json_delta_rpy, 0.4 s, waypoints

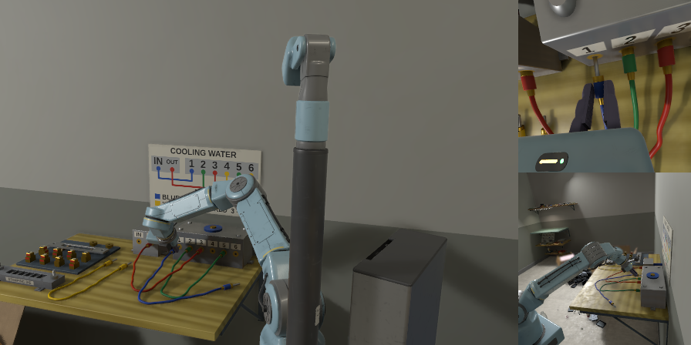R 698 -266 64, 22 -59 -77, -94 -33 -1, 15. Base. Camera -356 754 636, 55 -81 -20, -82 -57 2

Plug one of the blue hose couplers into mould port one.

{"arm": {"position": {"x": 2.4, "y": -10.5, "z": 0.0}, "rotation": {"roll": -0.5, "pitch": 0.2, "yaw": -0.6}, "grip": 0.00}, "base": {"forward": 0.1, "left": -0.4, "turn_left": -0.1}}
